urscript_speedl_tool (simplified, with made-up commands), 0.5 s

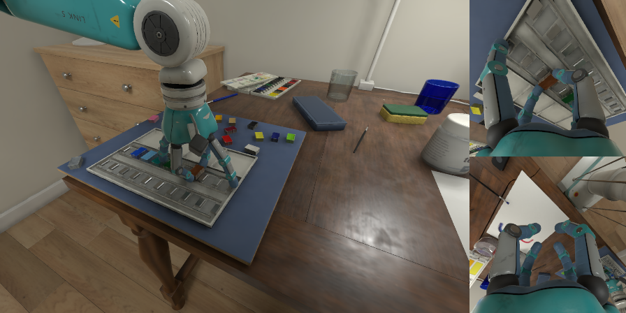R 362 57 9, 0 100 1, -87 -1 49, 34, tips 0 -24 123, 24 0 123, 0 24 123, -24 0 123. L -70 237 280, 0 100 0, -44 0 -90, 25, tips 0 19 123, 75 0 122, 0 -19 123, -77 0 121. Base. Head 29 37. Camera 266, 0 60 80, 100 0 0

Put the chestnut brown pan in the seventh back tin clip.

right: speedl(in_tool([0.000, 0.000, 0.000, 0.00, 0.00, 0.00]), a=5)
right: rq_move(187)
right: set_thumb([0.000, 0.000, 0.000])
right: set_index([0.000, 0.000, 0.000])
right: set_middle([0.000, 0.000, 0.000])
right: set_ring([0.000, 0.000, 0.000])
left: speedl(in_tool([0.000, 0.000, 0.000, 0.00, 0.00, 0.00]), a=5)
left: rq_move(191)
left: set_thumb([0.000, 0.007, 0.002])
left: set_index([0.000, 0.000, 0.000])
left: set_middle([0.000, -0.008, 0.002])
left: set_ring([-0.004, 0.000, -0.002])
set_base([0.000, 0.000, 0.000])
set_head([0.00, 0.00])
